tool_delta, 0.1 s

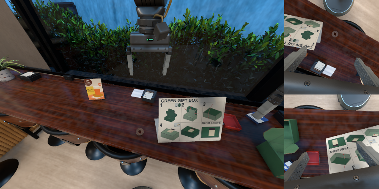R 460 266 204, 0 100 0, -100 0 0, 110. L 22 159 321, 0 100 0, -100 0 0, 110. Base. Head 0 40. Camera 655, 0 64 77, 100 0 0

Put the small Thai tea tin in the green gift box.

R500500500500500500500 L501500499 B500500568
